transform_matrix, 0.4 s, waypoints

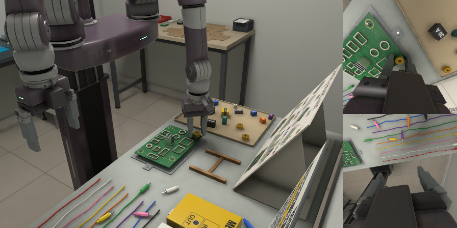R 299 -428 243, 0 1 -100, 0 -100 -1, 94. L 405 15 41, 0 0 -100, 74 67 0, 34. Base. Camera 833 -740 606, -50 71 -50, 82 57 -2
right matrix: 1.000 0.000 -0.002 0.299 0.000 -1.000 0.007 -0.428 -0.002 -0.007 -1.000 0.243; gripper: 0.094
left matrix: -0.672 0.740 0.000 0.405 0.740 0.672 -0.001 0.015 -0.001 0.000 -1.000 0.041; gripper: 0.034
base: 0.000 0.000 0.000

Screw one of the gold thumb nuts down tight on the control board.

right matrix: 1.000 0.000 -0.001 0.299 0.000 -1.000 0.000 -0.427 -0.001 0.000 -1.000 0.244
left matrix: -0.266 0.964 -0.002 0.405 0.964 0.266 0.002 0.015 0.003 -0.001 -1.000 0.041; gripper: 0.019
base: 0.001 0.000 0.000
